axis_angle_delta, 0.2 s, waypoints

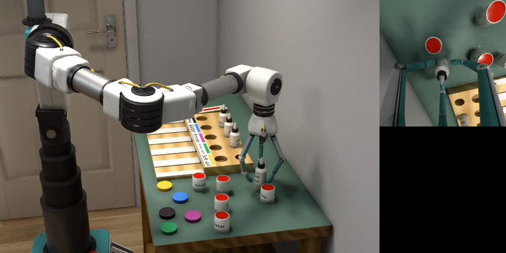R 638 -327 48, 0 0 -100, -75 66 0, 47, tips 0 -29 200, 26 15 200, -26 15 199. Base. Camera 316 -1632 842, 8 90 -43, 100 -9 -1

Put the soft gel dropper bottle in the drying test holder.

position: 0.0 0.0 0.0; gripper: 3.5; thumb: 0.0 0.2 -0.1; index: -0.3 -0.2 -0.1; middle: 0.3 -0.2 -0.1
